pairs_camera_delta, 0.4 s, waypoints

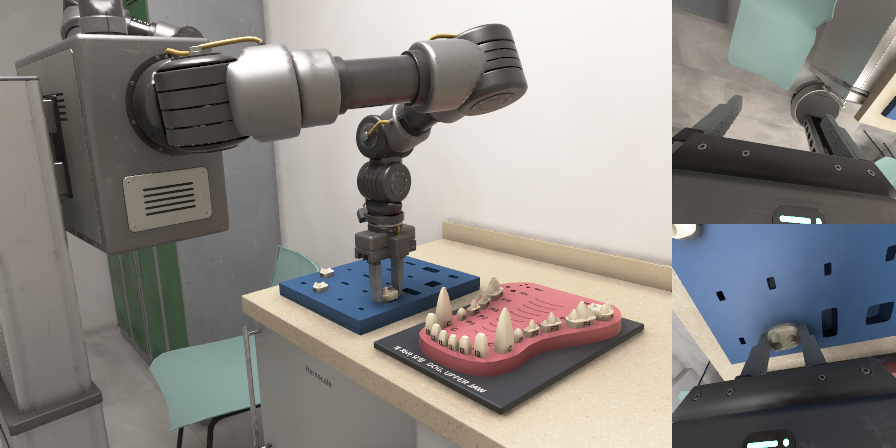R 95 127 990, 5 97 23, 80 -18 58, 39. L -353 -179 1413, 5 97 23, 65 14 -75, 110. Base. Camera 400, -5 -97 -23

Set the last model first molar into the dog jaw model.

R: position x=+13 y=-35 z=-8 rotation rx=+0.0 ry=+1.0 rz=+0.1 grip=-39 | L: position x=+0 y=+1 z=+0 | base forward=+0 left=+0 turn_left=+0.1
